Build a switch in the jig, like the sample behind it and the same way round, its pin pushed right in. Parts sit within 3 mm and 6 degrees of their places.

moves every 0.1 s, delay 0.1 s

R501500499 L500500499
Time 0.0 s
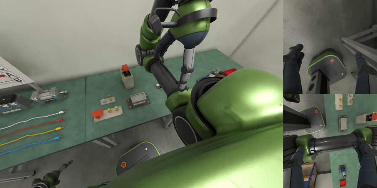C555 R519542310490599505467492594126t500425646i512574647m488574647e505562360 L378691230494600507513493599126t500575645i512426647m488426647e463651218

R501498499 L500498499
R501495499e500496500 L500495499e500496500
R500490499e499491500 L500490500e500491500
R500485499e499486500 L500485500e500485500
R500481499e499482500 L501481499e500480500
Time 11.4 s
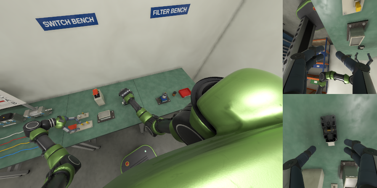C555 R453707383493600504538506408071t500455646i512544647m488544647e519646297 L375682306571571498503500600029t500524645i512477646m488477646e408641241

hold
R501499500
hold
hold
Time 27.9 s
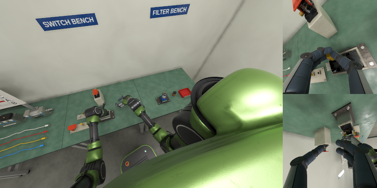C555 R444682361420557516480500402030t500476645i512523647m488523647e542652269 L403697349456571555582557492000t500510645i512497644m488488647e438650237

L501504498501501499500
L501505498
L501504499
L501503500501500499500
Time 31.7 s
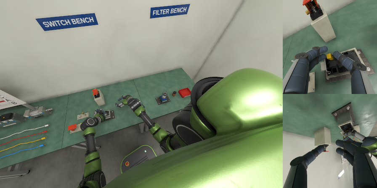C555 R444682361420557516480500402030t500476645i512523647m488523647e542652269 L402700345467558574590543506017t500518645i512485646m488483647e441652224

L470478464499500504500i500498500
L458489458499500505500
L449500457499500506500
L445509457498500507500
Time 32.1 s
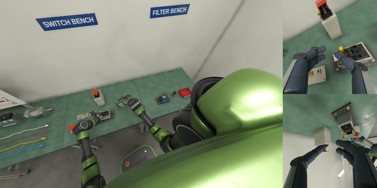C555 R444682361420557516480500402030t500476645i512523647m488523647e542652269 L394693335465558574588547505021t500520645i512482646m488482647e443652219

L444515459498500507500
L444520462497500507500
L447525469498500507500
L451531478498500506500
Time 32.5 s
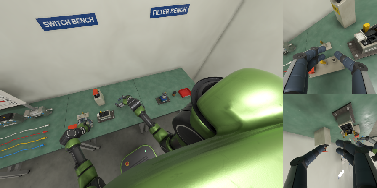C555 R444682362420557516480500402030t500476645i512523647m488523647e542652269 L376697321461556573585553504021t500520645i512482646m488482647e443652218

L461533490
L474530501499499503500
L487522506
L496512505
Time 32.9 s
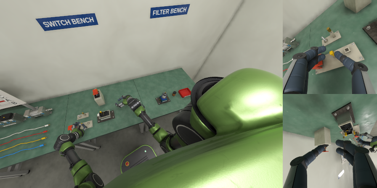C555 R444682362420557516480500402030t500476645i512523647m488523647e542652269 L361707316459555572582557503021t500520645i512482646m488482647e437652222

hold
hold
hold
hold
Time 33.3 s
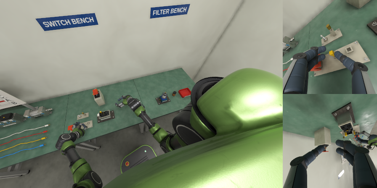C555 R444682361420557516480500402030t500476645i512523647m488523647e542652269 L360711318457555572581558503021t500520645i512482646m488482647e435651224

L500505503
L499511507
L498515510
L497514511
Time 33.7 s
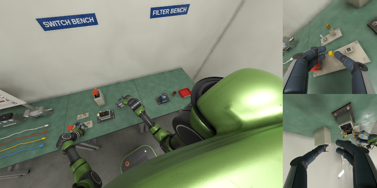C555 R444682362420557516480500402030t500476645i512523647m488523647e542652269 L360712318458555572581558503021t500520645i512482646m488482647e434651225

L498510507
hold
hold
Lt500496500i500503500m500504500
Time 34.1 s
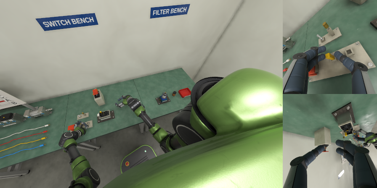C555 R445682361420557516480500402030t500476645i512523647m488523647e542652269 L359716321457555572581558503021t500520645i512482646m488482647e432651227

Li500504500m500505500
Lt500496500i500504500m500505500
Lt500496500i500504500m500505500
Lt500496500i500504500m500505500
